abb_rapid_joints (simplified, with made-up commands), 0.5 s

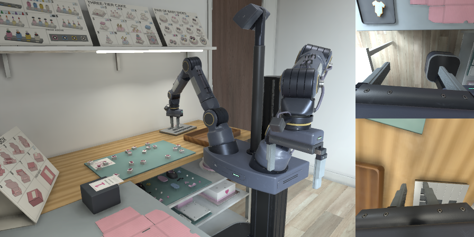R joints 80 13 -13 96 5 51 -120, 51 -629 881, 0 -1 -100, 41 -91 1, 36. L joints 21 14 -3 76 -18 82 -23, 421 463 1051, 0 0 -100, 0 -100 0, 110. Torso joints 468. Base. Camera 965 773 1339, -54 -81 -23, -82 56 -4
T_ROB_R: MoveAbsJ [80.4,13.4,-13.3,96.1,5.4,50.5,-120.0], v10, fine, tool0;
T_ROB_R: g_MoveTo 35.9;
T_ROB_L: MoveAbsJ [21.3,14.0,-3.1,75.7,-17.6,82.2,-23.1], v10, fine, tool0;
T_ROB_L: g_MoveTo 110.0;
Set_torso [468.1];
Set_base [0.0,0.0,0.0];

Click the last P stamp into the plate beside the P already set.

T_ROB_R: MoveAbsJ [69.2,-0.2,-9.2,119.1,-6.0,41.5,-105.9], v300, fine, tool0;
T_ROB_L: MoveAbsJ [21.3,14.0,-3.1,75.6,-17.5,82.3,-23.2], v10, fine, tool0;
